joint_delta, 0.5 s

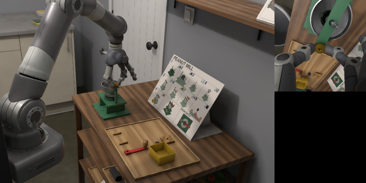R joints -11 31 6 90 -23 68 -2, 632 158 193, 2 0 -100, 100 2 2, 19, tips 0 -23 175, 30 97 176, 0 19 177, -30 104 172. Torso joints 759. Camera -350 -863 855, 67 60 -45, 68 -73 4

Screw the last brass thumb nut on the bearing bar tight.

R494500492499504500533485t500525489i500498501m500465482r500491504
